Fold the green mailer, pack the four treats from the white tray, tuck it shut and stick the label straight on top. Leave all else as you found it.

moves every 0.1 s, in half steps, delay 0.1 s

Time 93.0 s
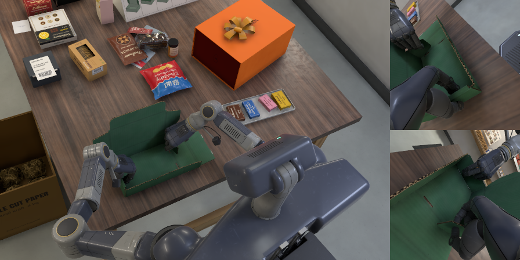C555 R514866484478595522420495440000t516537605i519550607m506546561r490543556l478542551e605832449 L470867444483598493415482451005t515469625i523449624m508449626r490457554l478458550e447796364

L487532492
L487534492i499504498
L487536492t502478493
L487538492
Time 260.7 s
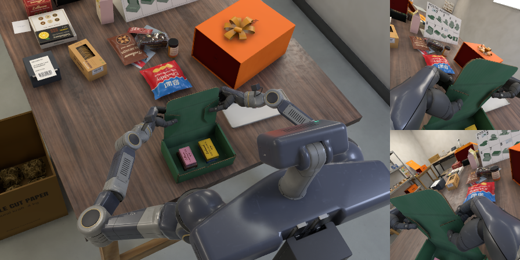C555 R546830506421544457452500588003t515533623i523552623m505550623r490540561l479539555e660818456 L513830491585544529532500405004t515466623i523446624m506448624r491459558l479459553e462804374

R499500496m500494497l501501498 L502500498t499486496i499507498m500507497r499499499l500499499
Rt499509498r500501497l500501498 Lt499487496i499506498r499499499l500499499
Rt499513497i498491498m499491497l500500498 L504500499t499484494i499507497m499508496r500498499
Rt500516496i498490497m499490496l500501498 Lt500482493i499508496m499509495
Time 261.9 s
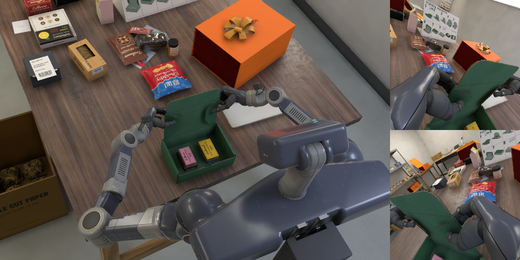C555 R549830507425544451446500584011t515527624i524554625m505553625r491542557l478541551e660818457 L511830489587544522525500403011t516470624i523443624m507445625r490457556l478458551e463807374

R514494504500480500500t500490500i499518500m499518500r499500503l500500502 L489494494500520500500t500511500i501485500m500482500r500502504l501502503
R518494501500486502500t500485500i499520499m500525499r499499504l501499505 L490494488500514500500t499515500i501481500m500478499r500501504l500501503
R523496497t501486500i499521499m501520500r499499507 L489494482t499514500i500483500m499484500r500500505l500501504
R521496495t501492500i500507500m502507500l500499502e511496496 L489496480t500507501i499495501m499495501r500501505l500501502
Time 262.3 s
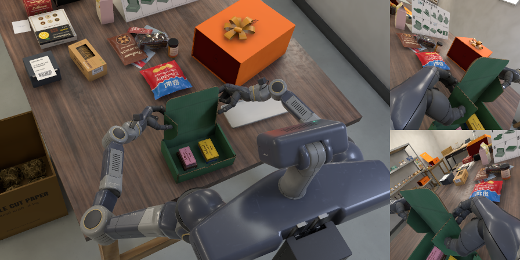C555 R553830507430543444438500578047t515513624i523575624m505575624r490541561l479540555e658817458 L508829487589544513515500401045t515484624i524424625m507424624r490458560l478459554e464807375

R519496497t500500501i501500501m501499501r500499505l500500502 L489498482t500500501m499501501r500501505l500501502
R516498501t500504501i501496501r500500502 L490498488t500495500r500502503l501502503
R514500502t500507500r500500502 L489498492t500494500i500502500m500501500r500500502e496494497
R515500504t500507500l500500502 L487500492m500501500l501501502
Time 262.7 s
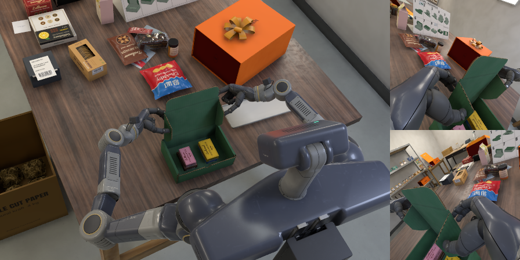C555 R557829507430543444438500578045t515514625i524574625m506575625r490540565l478540557e660817457 L505829484589544514515500401042t515483624i523425625m506425625r490460565l479461558e464807373

R517500505m501500500 L483500491l500500502
R527498508 L476498486
R532498513l501500501 L468498485
R523498510 L478498488
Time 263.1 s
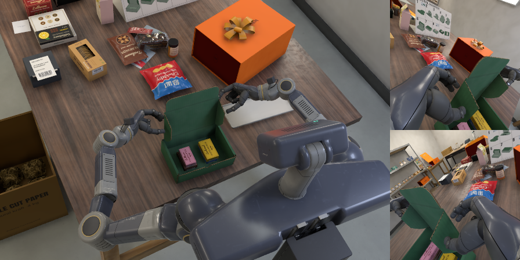C555 R562829510429543444438500578040t515519625i524574625m507574625r490540566l478540559e662817456 L500829482589544514515500401040t515481625i523426625m506426625r490460566l479461560e463807371

hold
hold
hold
R497458508510514487500t500492500i500508500m500508500e524464512 L473516490500510510500t500508500i500491500m500491500
R491416517518526476500t500484500i500517500m500516500e544424529 L446534481499520520500t500517500i500483500m500483500
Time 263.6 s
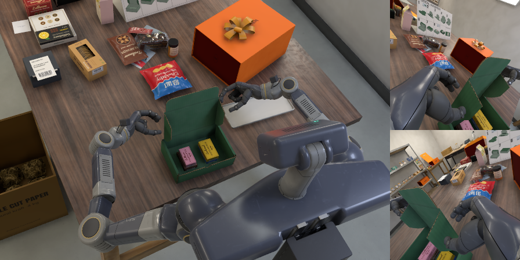C555 R563829511429544445439501579041t515519625i524574625m507575625r490540566l479540559e664814457 L499829481589545513514500401040t515481625i523426625m506426625r490460566l479461560e463807372

R475398518522524473500i500515500 L447556479500530524500t500515500
R457400518522514475500 L464574482500538524500i500492500e504488563
R446402520520508477500 L489582490501536522500e510492568
R440408519520508475500 L512580500501530518500e517504561
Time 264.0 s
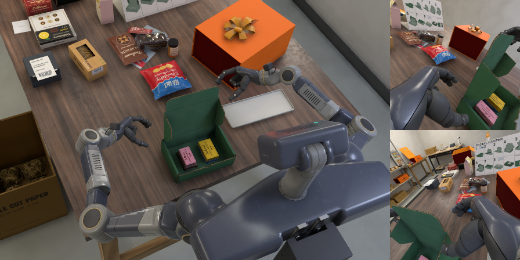C555 R556808516434566464451497587072t515504625i524590625m507590625r490540566l479540559e666790469 L488843477580559493491501400072t515496625i523409626m506409625r490460566l479461560e464805382

R427426511523510471500 L541574510500516510500e523520546
R411446502525510468500 L558562517e523526532
R398470494526510466500 L543536511500500502500e517518519
R390488491526510466500 Le507506509
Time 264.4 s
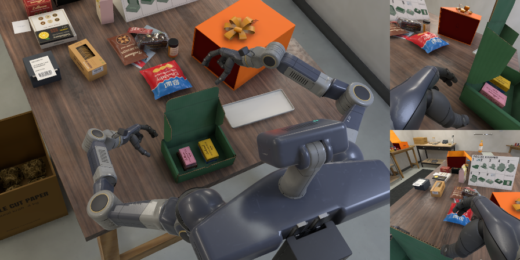C555 R539795519449584481455493589073t515503625i524591625m507590625r490540566l479540559e648765480 L497859479575564485480500402073t515497625i523409626m506409625r490460566l479461560e468809389

R386498490528510466500
R386502490528510464500
R388502489528512464500
R396502490527510468500e335478466 L502498498
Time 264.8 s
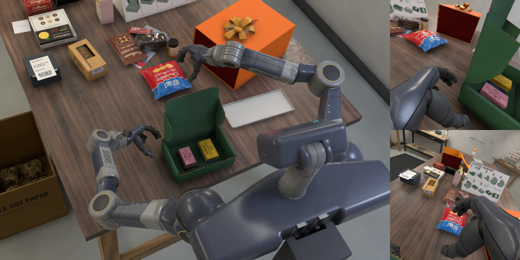C555 R515795519472596502459487590073t515503625i524591625m507590625r490540566l479540559e615753480 L497859480575564485480500402073t515497625i523409626m506409625r490460566l479461560e468809389

R436500492518506478500
hold
hold
hold
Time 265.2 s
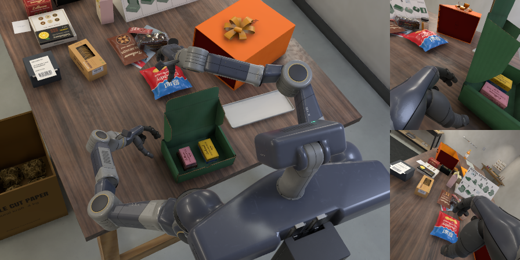C555 R504794518485598513460483590073t515503625i524591625m507590625r490540566l479540559e602751476 L497859480575564485480500402073t515497625i523409626m506409625r490460566l479461560e468809389

hold
hold
R499502494
hold
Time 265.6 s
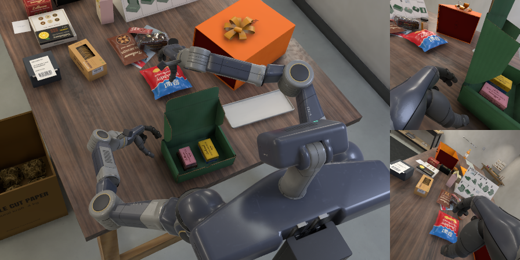C555 R504795518485598512460483590073t515503625i524591625m507590625r490540566l479540559e602751476 L497859480575565485480500402073t515497625i523409626m506409625r490460566l479461560e468809389

hold
hold
hold
Rt500495500i500507499m500503500r500500501
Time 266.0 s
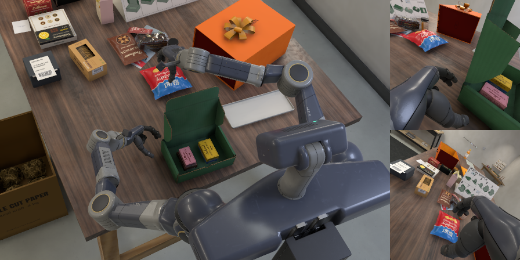C555 R504795518485598512460483590073t515503625i524591625m507590625r490540566l479540559e602751476 L497859480575564485480500402073t515497625i523409626m506409625r490460566l479461560e468809389

Rt499482497i499520494m499514497r499502515l500499507
Rt500470490i498527489m498523493r497525541l499505528
Rt500469484i498530484m498531487r495565544l494539544
Rt500478484i498521487m498522489r498586519l491579522
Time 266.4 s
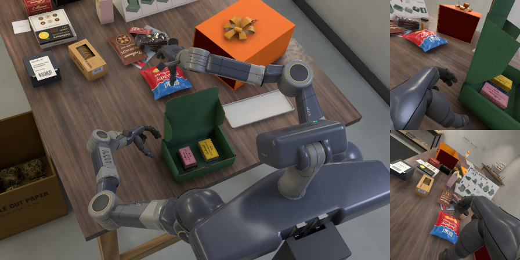C555 R504795518485598512460483590096t515479619i522614618m505609621r488551598l479540579e602751476 L497859480575564485480500402073t515497625i523409626m506409625r490460566l479461560e468809389

Rt499491491i499511492m499514491l491574498
Rt500497496m499508494l495543482
Rr501509495l500514488
R504502499t501503503i500496504m500496504r501498503l503499501 L507500497
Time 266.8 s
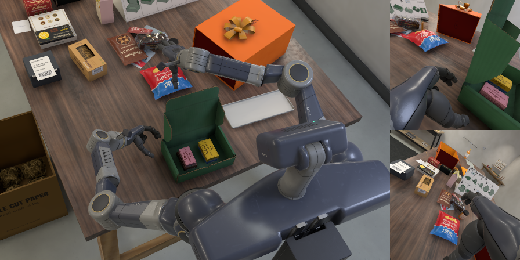C555 R504795518485598512460483590096t515464607i521629607m504629609r487629605l469620589e602751476 L497859480575564485480500402073t515497625i523409626m506409625r490460566l479461560e468809389

R505516495t500511509i500488510m500489510r501490509l503493507 L529502496
R506532491t500511509i500488510m500488510r500488510l502497504 L551504496
R511542481t500508507i500498501m500499500r500494505l500498502 L552502494
R517546468t500511506i500494502m500497500r500496503l500498502 L537500494
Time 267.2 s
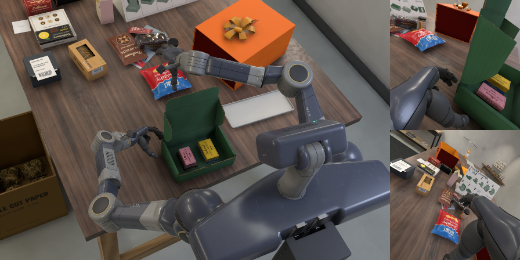C555 R505800516485598512460483590096t515474615i521619616m504619618r488620614l472617593e603754477 L504860479575564485480500402073t515497625i523409626m506409625r490460566l479461560e469811387

R523528457502500502500t500498498i500497502m500498502r500498501e517496505 L521498495
R526506449504500503500t500497497
R527494445504500501500t500497498m500498502
R525494441504500501500t500504502i500498501m500497500
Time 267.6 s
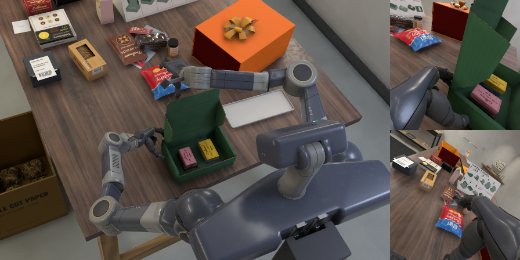C555 R509805507484598514461480590096t515476616i521616618m504618619r488617615l472614595e608752478 L507860479575564485480500402073t515497625i523409626m506409625r490460566l479461560e469812386

R531498430506500503500t500516506i500490504m500494501e516482499
R539506419510500504500t500498500i500501500m500501500e516480499
R540516415514500504500t500494498i500503499m500502500e508488499
R539524417513500506500t500489496e496496497
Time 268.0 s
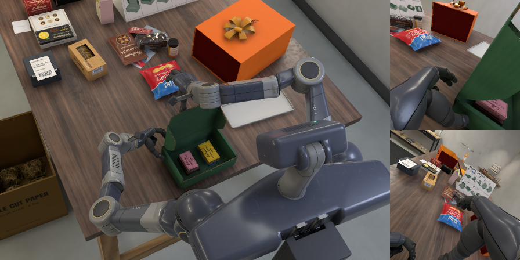C555 R515805492482596520461474588096t515483620i521613620m504615620r488617615l472614595e611748478 L507860479575564485480500402073t515497625i523409626m506409625r490460566l479461560e469812386

R537534419511500506500t500493497e486504498
R534542422512500504500t500494497e474514498
R532550428512500504500e464526498
R531556434512500504500e456534497
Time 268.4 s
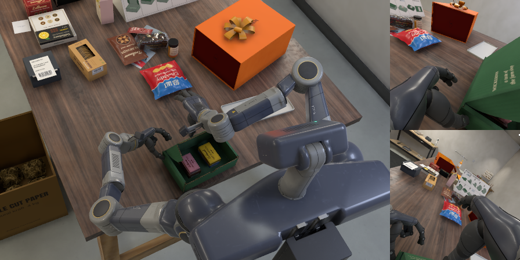C555 R523813476477593530463464585096t515476617i521616618m504616619r488617615l472614595e606750477 L507860479575564485480500402074t515498624i523409626m506409625r490460566l479461560e469812386

R528564440512500504500t503498499e446544494 Lt501499500
R525570445511500506500t503498499e446552494
R522576453511500506500t503499499e445558489
R518580460512500504500t502500499e444564483
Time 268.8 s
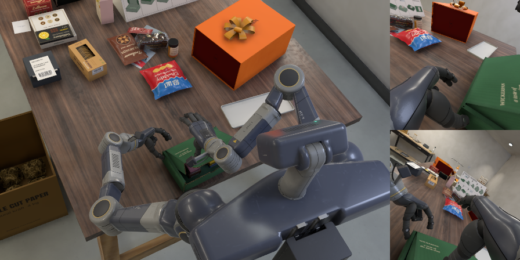C555 R528827463474589537464455582096t516475616i521616618m504616619r488617615l472614595e594761475 L507860479575565485480500402073t515497624i523409626m506409625r490460566l479461560e469812386

R515582470510500504500t502500499e454570483
R511584480508500503500e463570480 Le501502504
R508576487508500503500t499500500e471560481
R505560493506500503500t498500500e480546485
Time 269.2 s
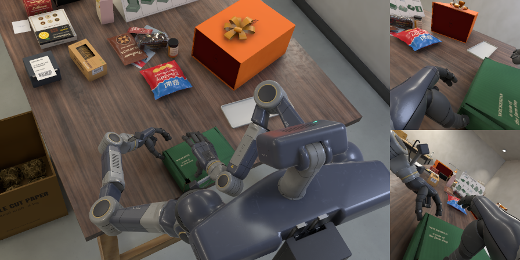C555 R530845458471586543465449579096t518475615i521616618m504616619r488617615l472614595e585775471 L507860479575564485480500402073t515497624i523409626m506409625r490460566l479461560e469812386

R507542495t500501500
Rt501501500
Rt503501501
Rt500502501 Lt500499500
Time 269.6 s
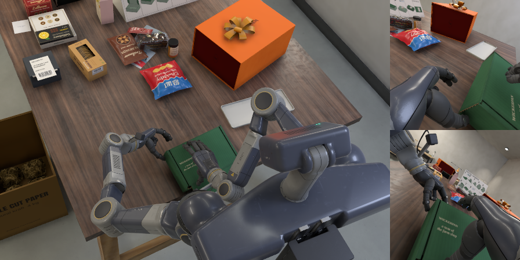C555 R531848455472587540464452580096t515473614i521616618m504616619r488617615l472614595e586776471 L508860478575565485480500402073t515497624i523409626m506409625r490460566l479461560e469812386

Rt503502501
Rt500503501 L500500502
Rt503503502 L500500502
Rt500503502 L499502504t500499500
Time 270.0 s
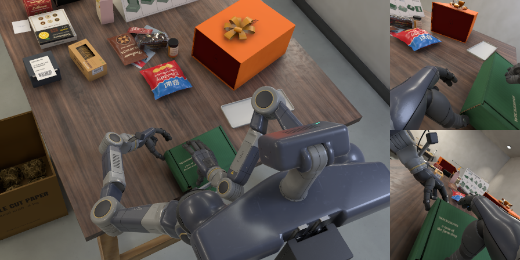C555 R531848455472588538463453580096t516473614i521616618m504616619r488617615l472614595e586776471 L507860478575565485480500402073t515497624i523409626m506409625r490460566l479461560e469812386

Rt503503502 L499502506
Rt501503501
Rt502503501
hold
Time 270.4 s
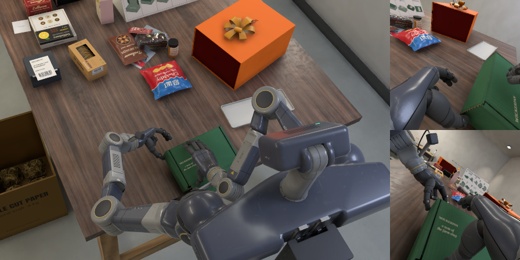C555 R531848455472588538463453580096t516473614i521616618m504616619r488617615l472614595e586776472 L507860479575565485480500402074t515498624i523409626m506409625r490460566l479461560e469812387

R497522518t501503502 L494498501498496500500
R495522517510504504500 L482494497490490498500t500498500e485484490
R493522519506504501500 L473492494482484499500
R493522521506504501500t503503501 L470488497480482499500t499500500
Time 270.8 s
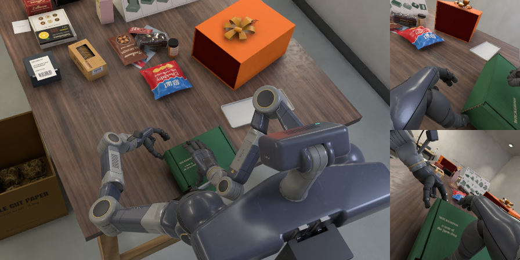C555 R531849455474590536462456582096t516474615i521616618m504616619r488617615l472614595e588775472 L504859478576563486487493401072t515496624i523409626m506409625r490460566l479461560e467809385

R495522519506504501500t504503501 L475486504480482499500t500501500
R496520515504504503500 L478484509480482499500
R496520515504504503500t503503501 L482484513480482499500
R496520514504502501500 L485482520480482499500
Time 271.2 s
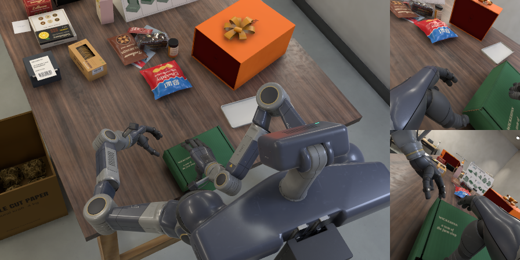C555 R530849457476592530462462585096t516475616i521616618m504616619r488617615l472614595e590774474 L499856480579560487500478402073t515497624i523409626m506409625r490460566l479461560e464804385

R496518512502502500500 L488480522480482499500
R496518512502504500500e492504497 L488480522480482499500
R496516510502502500500 L490480525480482499500
R497516506500502500500 L490480525480482499500
